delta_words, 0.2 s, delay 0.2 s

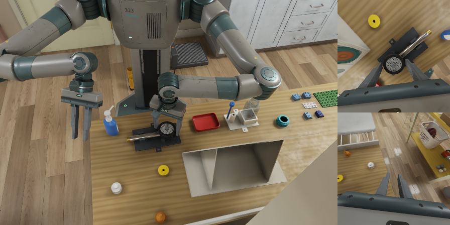R -296 773 472, -13 78 -61, -98 0 21, 29. L 13 878 578, 0 100 0, -93 0 36, 84. Camera 933, 2 80 60, 100 -2 0

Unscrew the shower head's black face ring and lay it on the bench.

R down 1 tipaway 0 L down 1 cw 61
